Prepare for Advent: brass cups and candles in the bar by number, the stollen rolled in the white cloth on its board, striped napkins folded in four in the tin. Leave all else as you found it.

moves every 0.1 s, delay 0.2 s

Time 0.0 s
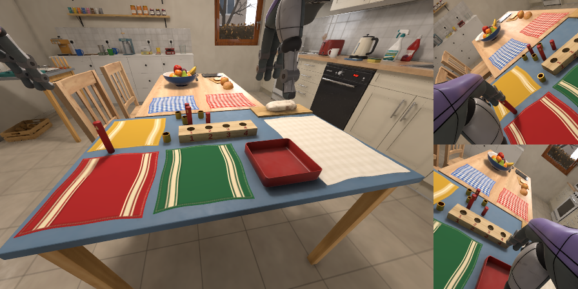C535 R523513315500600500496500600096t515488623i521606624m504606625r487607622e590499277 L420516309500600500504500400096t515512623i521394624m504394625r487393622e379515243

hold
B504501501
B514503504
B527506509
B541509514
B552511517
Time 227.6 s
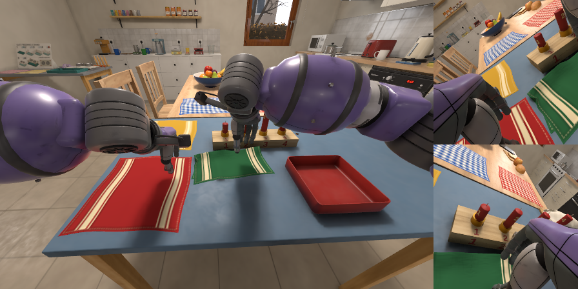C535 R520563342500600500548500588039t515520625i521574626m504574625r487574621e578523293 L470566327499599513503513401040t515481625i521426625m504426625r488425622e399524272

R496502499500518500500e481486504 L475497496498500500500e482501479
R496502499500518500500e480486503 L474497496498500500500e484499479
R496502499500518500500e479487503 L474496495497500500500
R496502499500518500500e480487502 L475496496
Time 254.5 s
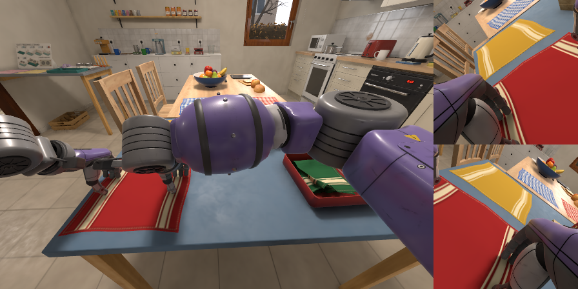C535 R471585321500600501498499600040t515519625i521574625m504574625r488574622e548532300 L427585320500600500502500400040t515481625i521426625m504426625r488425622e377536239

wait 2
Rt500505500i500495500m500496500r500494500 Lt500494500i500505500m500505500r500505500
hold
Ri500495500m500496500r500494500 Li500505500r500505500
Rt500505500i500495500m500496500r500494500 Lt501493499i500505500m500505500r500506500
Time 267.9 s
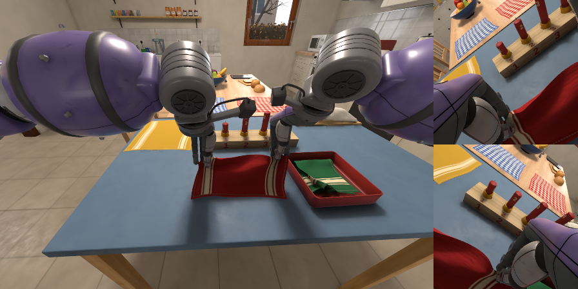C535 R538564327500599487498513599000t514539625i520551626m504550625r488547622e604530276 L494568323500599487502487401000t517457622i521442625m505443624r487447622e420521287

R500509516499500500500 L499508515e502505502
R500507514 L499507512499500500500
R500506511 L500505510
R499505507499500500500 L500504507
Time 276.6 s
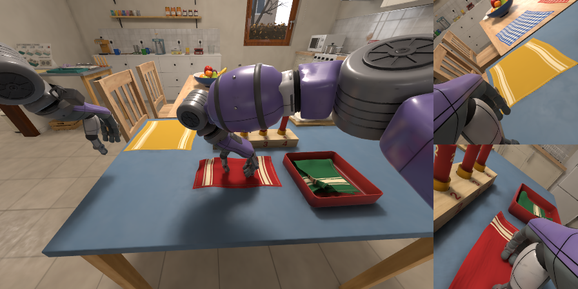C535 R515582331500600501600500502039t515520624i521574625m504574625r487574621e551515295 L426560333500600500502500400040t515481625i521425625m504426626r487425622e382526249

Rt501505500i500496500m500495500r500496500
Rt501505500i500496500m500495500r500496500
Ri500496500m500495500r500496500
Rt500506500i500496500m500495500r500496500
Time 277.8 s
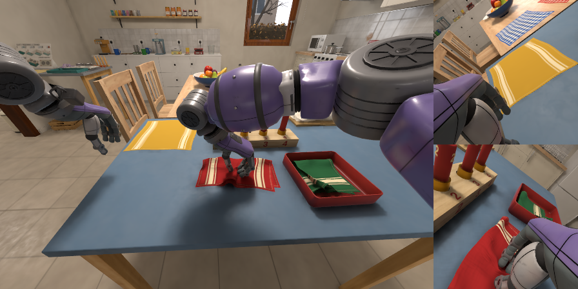C535 R515582331500600501600500502009t515532625i521558625m504554626r487558621e551515295 L426560333500600500502500400040t515481625i521425625m504426626r487425622e382526249

Rt500503499i500495500m500494499r500495500
Ri500494500r500495500
Ri500494499r500495500
Rt500502500m500499500r500495500
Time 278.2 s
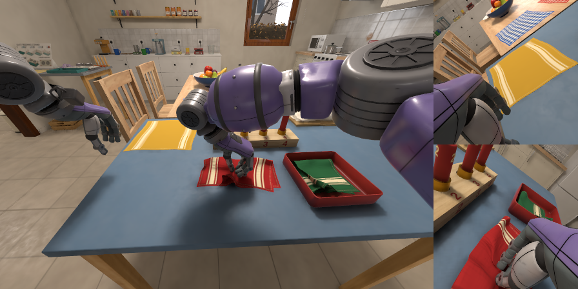C535 R515582331500600501600500502001t515535625i521553626m504548625r487552622e551515295 L426560333500600500502500400040t515481625i521425625m504426626r487425622e382526249

Rt501511497i499495498m500498499
Rt502518494i499491496m501495497
Rt503524491i499488494m501493496
hold
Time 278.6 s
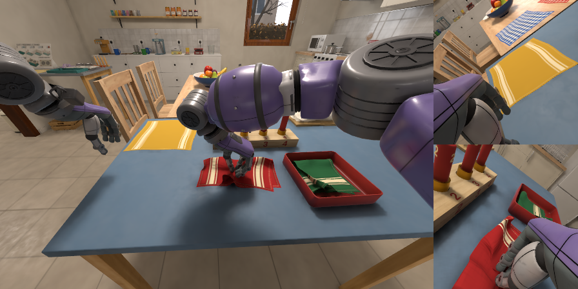C535 R515582331500600501600500502000t514535625i521551626m504548626r487547622e551515295 L426560333500600500502500400040t515481625i521425625m504426626r487425622e382526249

Ri498488495
hold
hold
hold
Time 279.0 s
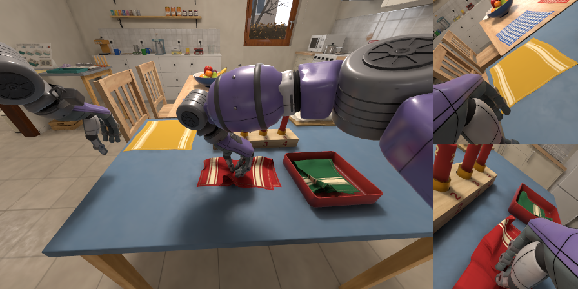C535 R515582331500600501600500502000t515536625i521551625m504549626r487547622e551515295 L426560333500600500502500400040t515481625i521425625m504426626r487425622e382526249

hold
Rt503521492i500490496m501494497r500502500
Rt502508496i500501499m500505499r499511501
Rt501491500i500516501m500522502r499521501
Rt500482500i499523500m500524500r500522501
Rt500479501i500521500m500520500r501515500
Rt500483500i500520499m500517499r501509499
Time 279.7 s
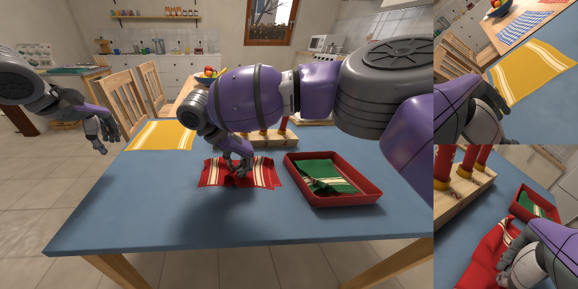C535 R515582331501600501600499502009t515534624i521557625m504559625r486562623e551515295 L426560333500600500502500400040t515481625i521425625m504426626r487425622e382526249

Rt500487500i500514499m500512499r500506499
Rt500490500i500506500
Ri500497501m500499501
Rt500505500i500497501m500500501
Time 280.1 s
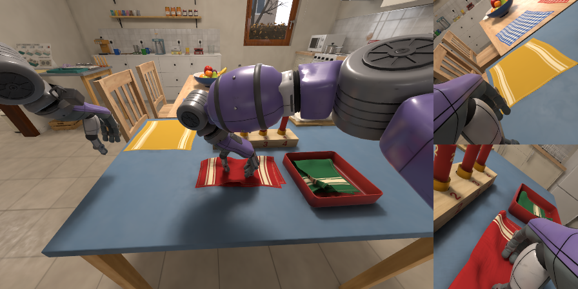C535 R516580334501600501600499503049t515516624i521581624m504580624r487575622e552513298 L427558334500600500503500400040t515481625i521425625m504426626r487425622e384524250

Rt501516499i500494500m500497500
Rt501525497i500491499m500496500
Rt501522496i500491499
Ri500492499m500495500r500497500
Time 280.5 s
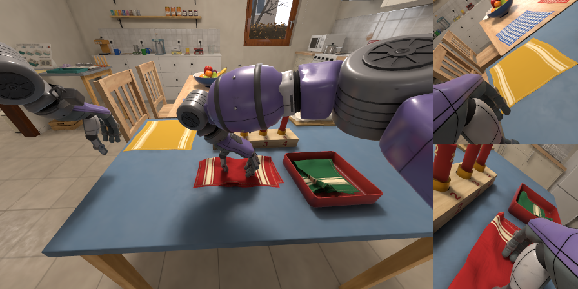C535 R515582331501600501600499502041t515522624i521577625m504580625r487576622e551515295 L426560333500600500502500400040t515481625i521425625m504426626r487425622e382526249

Rt500502500i500496500m500495500r500495500
Rt500496502i500499500r500494500
Rt499494502i500501500
Rt499495502r500497500
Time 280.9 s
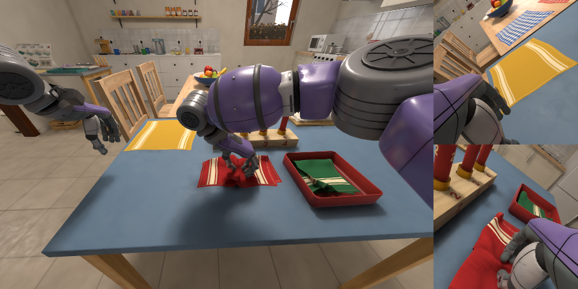C535 R515582331501600500600499502018t516538621i521569625m504574624r487572622e550515295 L426560333500600500502500400040t515481625i521425625m504426626r487425622e382526249

Rt499496502i500502501r500498500
Rt500497502
Rt500496501
Rr500498500
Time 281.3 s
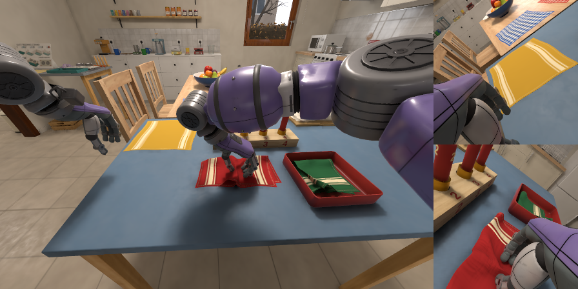C535 R515582331501600501600499502022t515534623i521570625m504572625r487568622e551515295 L426560333500600500502500400040t515481625i521425625m504426626r487425622e382526249

Ri500501500
R499500500t500493501i500504500m500502501r500503501
R497497499t499481502i500513501m500512501r500514501
R497493499t500471501i500521501m500519501r500524500
R498491500t500474500i500519500m500518500r501519500
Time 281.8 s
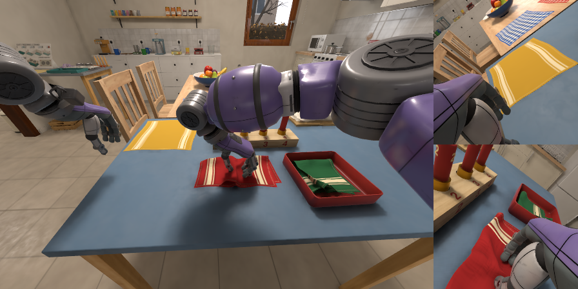C535 R514582331501600500600499502035t515525625i521575625m504576625r487572623e550515295 L426560333500600500502500400040t515481625i521425625m504426626r487425622e382526249

R500491500r500514499
R500493500r500507499
R500494500
Rm500501500
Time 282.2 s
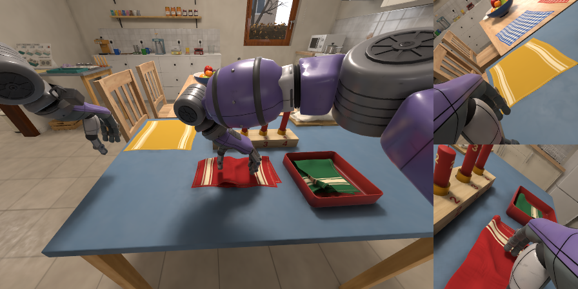C535 R514578331501600500600499502078t515500625i521594626m504593626r487593622e550513294 L426560333500600500502500400040t515481625i521425625m504426626r487425622e382526249

R500498500
hold
hold
hold
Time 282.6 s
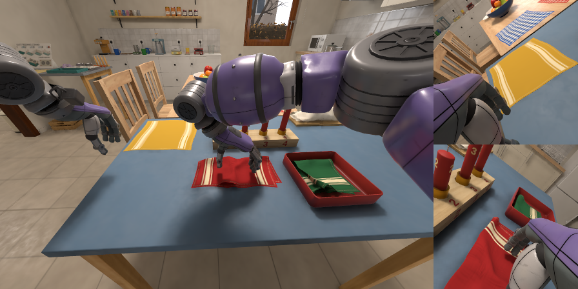C535 R514577331501600500600499502080t515499624i521594626m504594626r487595622e550512294 L426560333500600500502500400040t515481625i521425625m504426626r487425622e382526249

R500501500
R500502500
R500504500
R500506500
R500508500
R500508500
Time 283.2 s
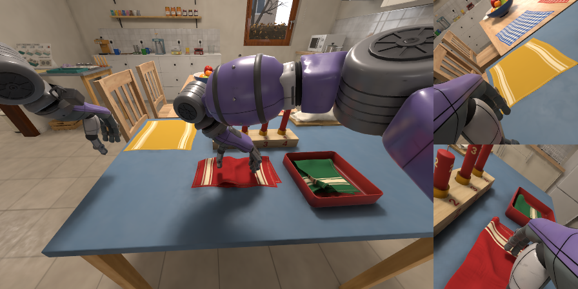C535 R514578331501600500600499502080t515499624i521594626m504594626r487595622e550513294 L426560333500600500502500400040t515481625i521425625m504426626r487425622e382526249

R500507500
R500506500
R500505500
R500504500
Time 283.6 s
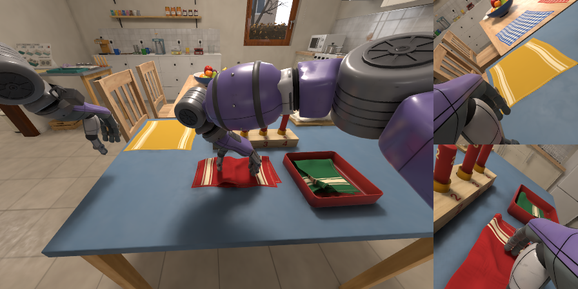C535 R514581331501600500600499502080t515499624i521594626m504594626r487595622e550515295 L426560333500600500502500400040t515481625i521425625m504426626r487425622e382526249

R500503500
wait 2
Rt500504500i500497500m500496500r500496500
Rt500509500i500491500m500490500r500490500
Rt500512500i500489500m500488500r500488500
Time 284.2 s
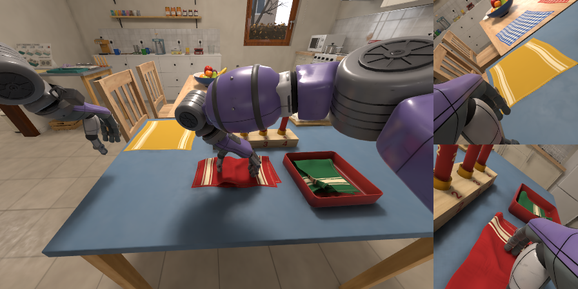C535 R514582331501600500600499502080t515499624i521594626m504594625r487595622e550515295 L426560333500600500502500400040t515481625i521425625m504426626r487425622e382526249

Rt500512500i500489500m500488500r500488500
Rt500511500i500496500m500495500r500495500
Rt500504500i500496500m500495500r500496500
Rt500504500
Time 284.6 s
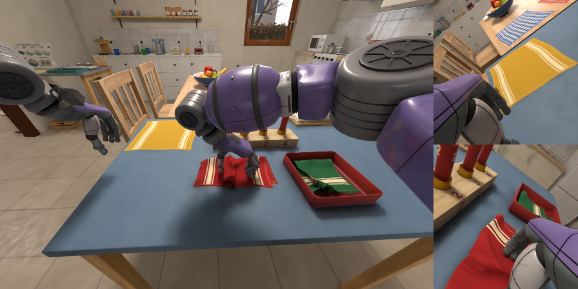C535 R514582331501600500600499502059t515508624i521582626m504582625r487581622e550515295 L426560333500600500502500400040t515481625i521425625m504426626r487425622e382526249

Rt501504500
Rt501501500i500499500m500500501
Rt501509500i500495500m500498500r500495500
Rt501517498i500490499m500495499
Rt502522497i500488498m500493499
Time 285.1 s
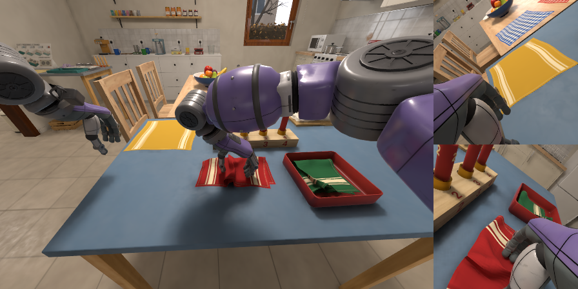C535 R514582331501600501600499502053t515511624i521579626m504579625r487579622e550515295 L426560333500600500502500400040t515481625i521425625m504426626r487425622e382526249

Rt501517497i500490498m500493499r500495500
Rt500506499i500494499m500495500r500493500
Rt499498501i500498501m500496501r500493500
Rt499495502i500500501r500494500
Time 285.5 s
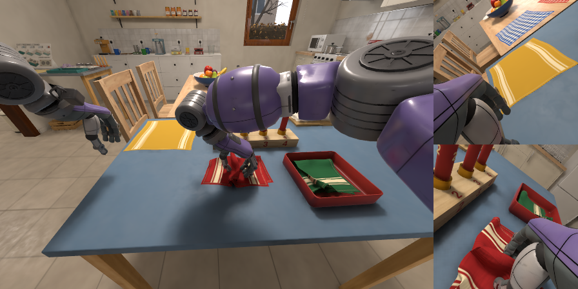C535 R514582331501600500600499502023t516532622i521567624m504572624r487572622e550515295 L426560333500600500502500400040t515481625i521425625m504426626r487425622e382526249

Rt500495502m500498501r500496500
Rt500496501r500497500
Rm500498501r500497500
hold
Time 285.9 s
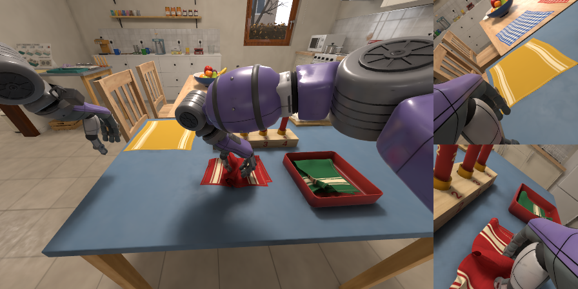C535 R514582331501600500600499502024t515529623i521566625m504569625r487564622e550515295 L426560333500600500502500400040t515481625i521425625m504426626r487425622e382526249

Rm500499500
Rt500497501
Rt500499501i500499501
R499501500t500504500i500496500m500498500
R499500500t501512497i500492498m500495499r500499500
R499499500t501517495i500489497m500493498r500498500
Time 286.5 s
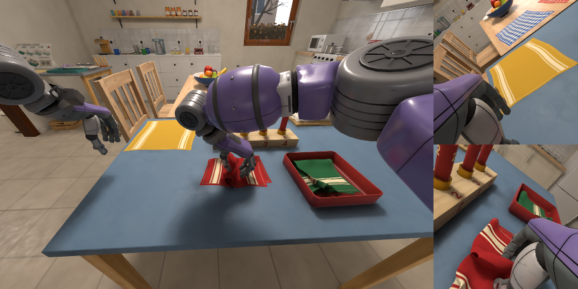C535 R514582331501600500600499502023t515528624i521565625m504567625r487562622e550515295 L426560333500600500502500400040t515481625i521425625m504426626r487425622e382526249

R499498500t501515495i500491497m500494498r500497500
R499497500m500496499
Ri500495499m500497500r500497500
Rt500506499
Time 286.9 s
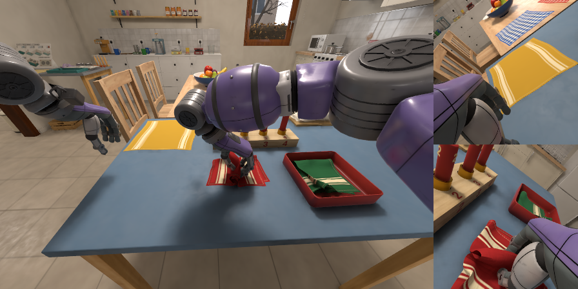C535 R514582331501600500600499502001t516542620i521557623m504560623r487560622e550515295 L426560333500600500502500400040t515481625i521425625m504426626r487425622e382526249

Rm500497500r500498500
Rt501508498i499493499m500496500r500497500
Rt501508497i499492498r500497500
Rt501509497i500491497m500495499r500497500
Rt501511496i500491497r500497500
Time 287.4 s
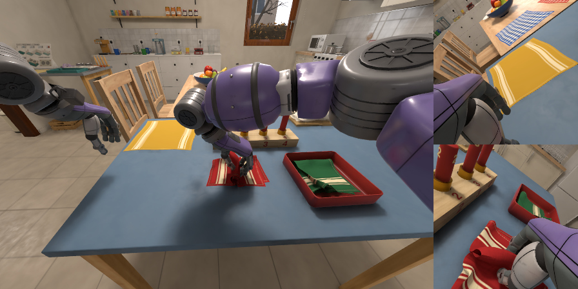C535 R514581331501600500600499502000t516542621i520556624m504558624r487556622e550515295 L426560333500600500502500400040t515481625i521425625m504426626r487425622e382526249

hold
Ri499490497m500496499
Rr500498500
Rt501512495m500495498
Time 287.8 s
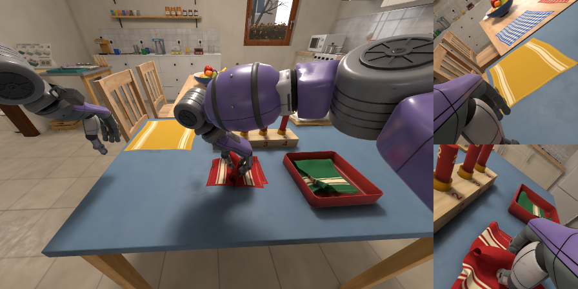C535 R514581331501600500600499502000t516541622i521556625m504556625r487553622e550515295 L426560333500600500502500400040t515481625i521425625m504426626r487425622e382526249

Rt501513495i500489496
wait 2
R499498500m501495498r500499499
R499496500
R500492500
R500488500t500514495
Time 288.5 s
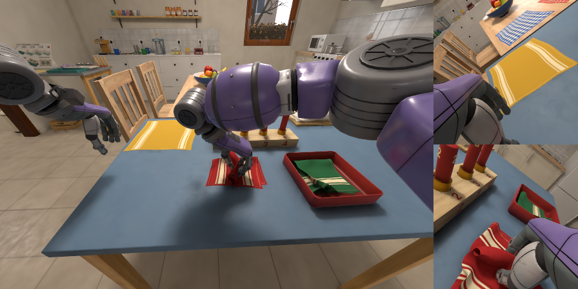C535 R513581331501600500600499502000t517540622i522555625m504555624r487551622e550514295 L426560333500600500502500400040t515481625i521425625m504426626r487425622e382526249

R500483500
R500481500
R500478500r500499500
R500476500500499500500
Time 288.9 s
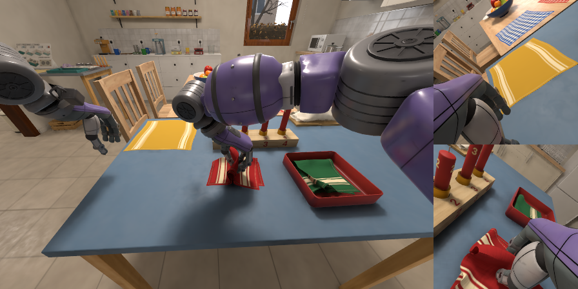C535 R513575331501600500600499502000t517541622i522556625m504555625r487551621e550511294 L426560333500600500502500400040t515481625i521425625m504426626r487425622e382526249

R500474499500497500500
R501473499500496500500
R501474498500494500500
R502476498500491500500e505483493
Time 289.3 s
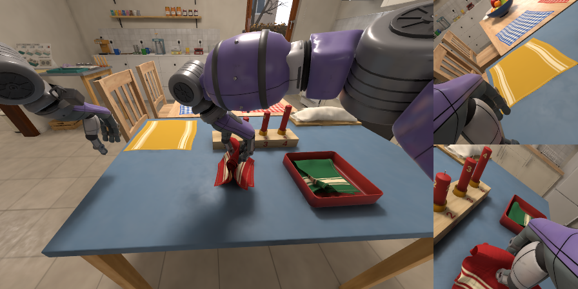C535 R513565331501600500600499505000t517541622i522556625m504555625r487551621e551506292 L426560333500600500502500400040t515481625i521425625m504426626r487425622e382526249

R504478497500489499500
R507479496500486499500
R510482494500484500500i498488496
R514485493499484500500
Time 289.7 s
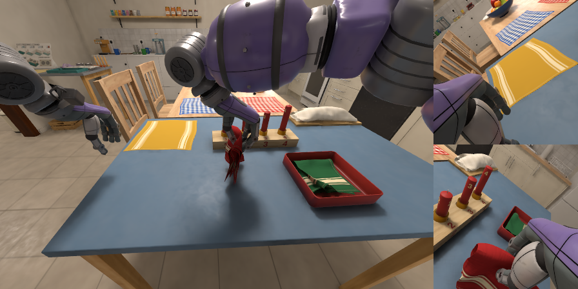C535 R515556330501600501598499518000t517541622i522556625m504555625r487551621e555500289 L426560333500600500502500400040t515481625i521425625m504426626r487425622e382526249

R517488492499483500500m500495498
R518490491500482500500t501515494m500494498
R518493492500482500500i500488495r500499500
R515495493500485500500
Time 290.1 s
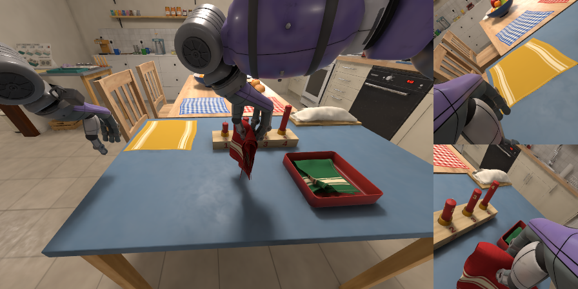C535 R520550327501600500591499541000t517540623i520555626m504555625r487550621e566496285 L426560333500600500502500400040t515481625i521425625m504426626r487425622e382526249

R510497496500491500500
R504499499500496500500
R500500500
hold
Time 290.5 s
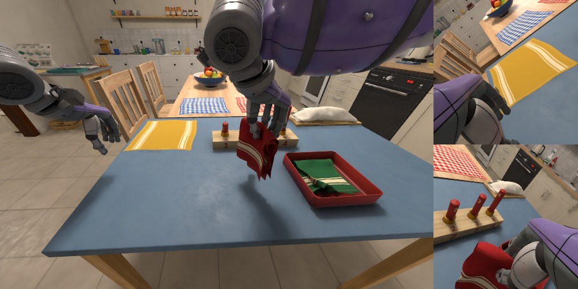C535 R527546327501600501582499558000t517540623i522555626m504554625r487550622e575493285 L427558334500600500503500400040t515481625i521425625m504426626r487425622e384524250

hold
hold
hold
hold
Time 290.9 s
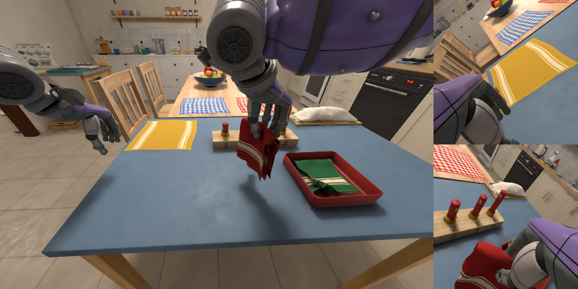C535 R526548324501600501582499557000t517540623i522555626m504554625r487550621e574496282 L426560333500600500502500400040t515481625i521425625m504426626r487425622e382526249

hold
hold
hold
hold
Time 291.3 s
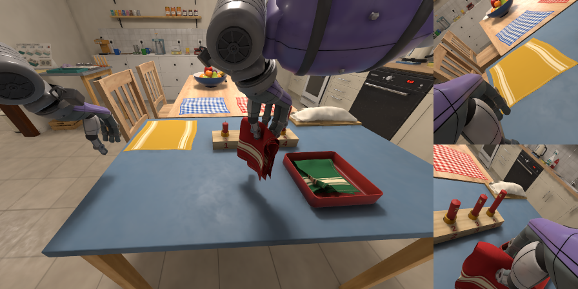C535 R526548324501600501582499557000t517540623i522555626m504554625r487550621e574496282 L426560333500600500502500400040t515481625i521425625m504426626r487425622e382526249

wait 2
R501500500
R504500497500498500500
R509500495499494501500
R514500492499491501500
R518500489498488501500
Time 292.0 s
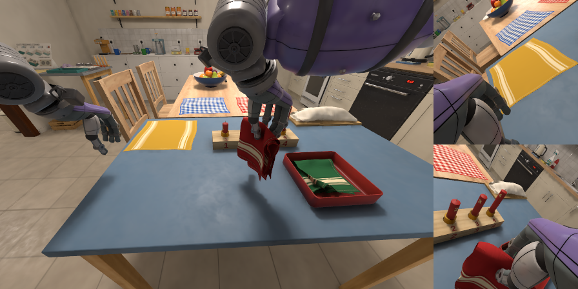C535 R527548324501600501581499559000t517540623i522555626m504554625r487550621e577496281 L426560333500600500502500400040t515481625i521425625m504426626r487425622e382526249

R521499487498486501500
R524499485498484501500
R525499484498483502500e541518480
R526500483497482502500e541525480
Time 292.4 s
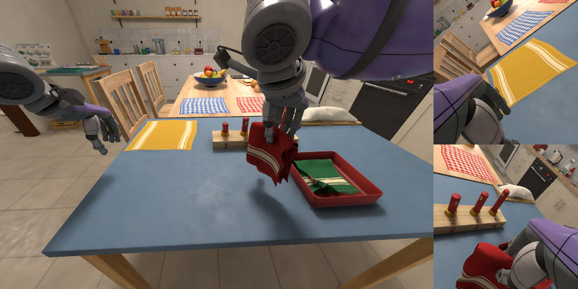C535 R534548319499600498569502572000t517540623i522555626m504554625r487550621e590498275 L426560333500600500502500400040t515481625i521425625m504426626r487425622e382526249

R526500484497483501500e537526479 L500500500
R526500485497483501500e535528477
R525500485498483501500e532528475
R524500486498483501500e529527474
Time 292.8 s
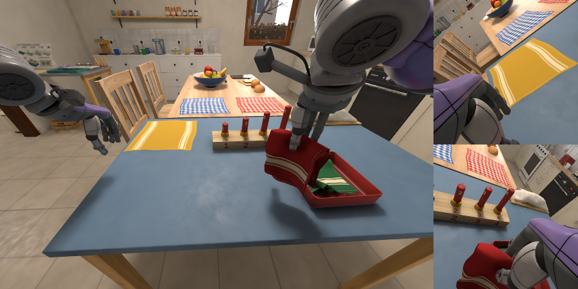C535 R545550315498600494549506587000t517540623i522555626m504554625r487550621e606512268 L426563336500600500502500400040t515481625i521425625m504426626r487425622e382528252

R523500488497483501500e525523473
R524500489497483501500e524522470
R527501488497484501500
R530502487497485501500
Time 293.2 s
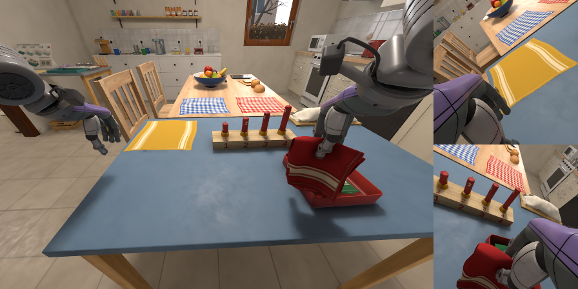C535 R555550309498600491527509596000t517540623i522555626m504554625r487550621e616521257 L426563336500600500502500400040t515481625i521425625m504426626r487425622e382528251

R532502488497485500500
R533503489496484500500
R531504491496484500500
R528506492497485500500
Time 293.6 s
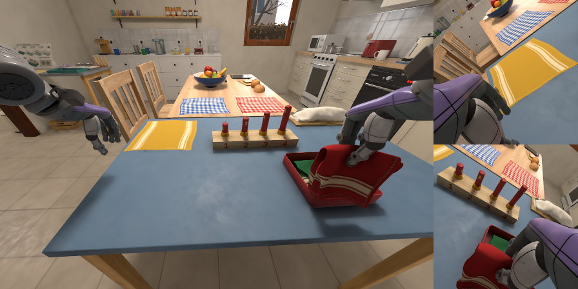C535 R567551304499599487505513599000t517540623i522555626m504554625r487550621e623528242 L426563336500600500502500400040t515481625i521425625m504426626r487425622e382528252

R520513495498490500500
R512520498499495499500
R505522500
R501519502
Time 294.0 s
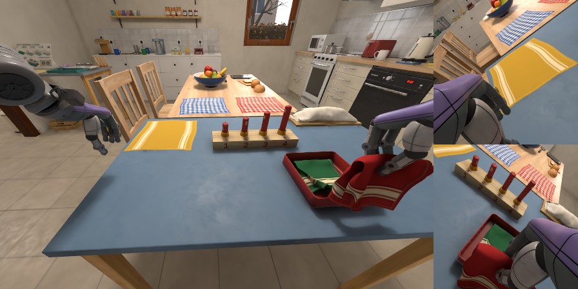C535 R577555301502599483488517598000t517540623i522555626m504554625r487550621e625533233 L426563336500600500502500400040t515481625i521425625m504426626r487425622e382528251

R500512505
R499507510
R499504514
R499505517
